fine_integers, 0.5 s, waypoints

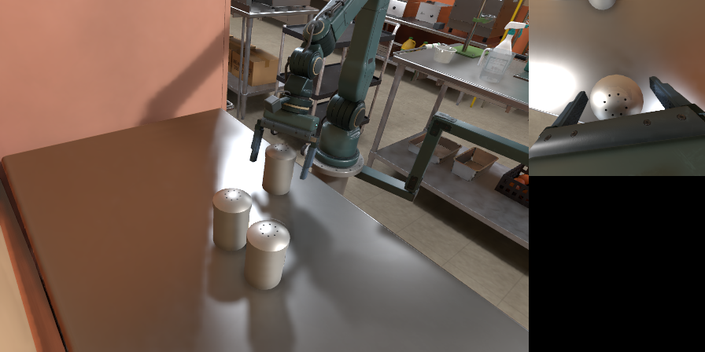R 317 -7 63, 32 6 -95, 18 -98 0, 110. Camera 892 314 496, -69 -43 -58, -58 81 10
31737,-738,6349,-30596,-2834,-5081,10995

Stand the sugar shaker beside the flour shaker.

31736,-734,6373,-30595,-2830,-5085,5499
